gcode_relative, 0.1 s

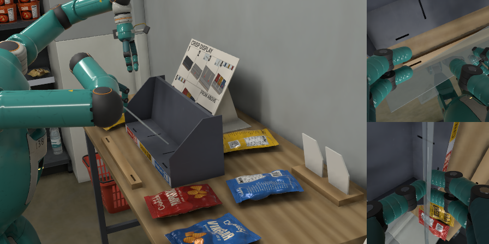R 381 159 147, 39 53 -75, -72 -33 -61, 0, tips 0 -9 144, 12 7 146, -12 6 146. L 419 286 239, 6 -24 -97, -12 -97 23, 39, tips 0 32 145, 12 -25 147, -12 -24 146. Base. Camera 467 -1375 672, 6 93 -36, 99 -10 -7

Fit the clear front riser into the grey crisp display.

T1 G91 G1 X5.0 Y0.2 Z17.0 A1.5 B-5.3 C4.1 S0.0
T2 G91 G1 X9.7 Y-8.5 Z11.6 A-6.7 B-2.1 C-5.0 S32.9
T2 M100 (index) 0.0 2.3 -0.5
T2 M100 (middle) 0.0 2.7 -0.5
